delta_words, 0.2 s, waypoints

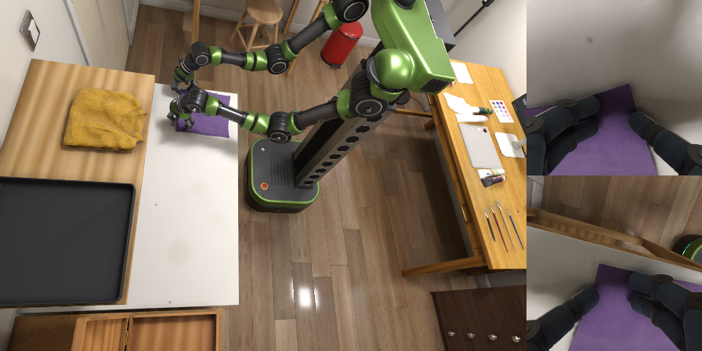R -67 1224 948, 4 100 2, 92 -4 39, 27, tips 0 -23 145, 12 22 146, -12 22 147. L -63 1223 760, 3 100 -1, -95 3 32, 27, tips 0 22 145, 12 -22 146, -12 -22 147. Base. Camera 2041, 23 89 40, 97 -25 0

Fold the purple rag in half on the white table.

R down 3 ccw 1 open 1t500499501i500500500m500500500 L right 1 down 3 tipaway 0 open 2t500502500i500500501m500500501 B500500500
